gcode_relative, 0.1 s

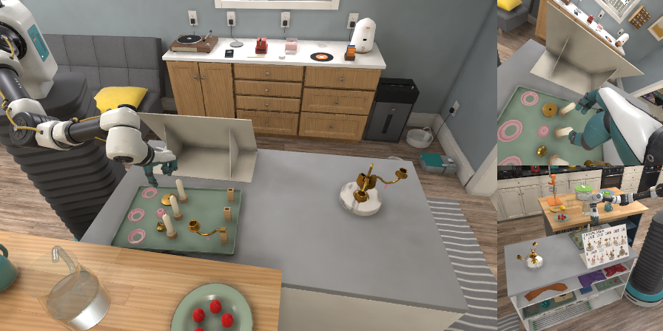R 435 -558 190, -6 -2 -100, 61 79 -5, 43, tips 15 18 124, 24 76 126, 6 75 125, -10 40 66, -22 39 60. Base. Camera 560 -1226 798, 16 72 -68, 97 -25 -3

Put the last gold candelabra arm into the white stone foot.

G91 G1 X2.7 Y-5.0 Z-2.4 A0.0 B-0.2 C-4.3 S42.4
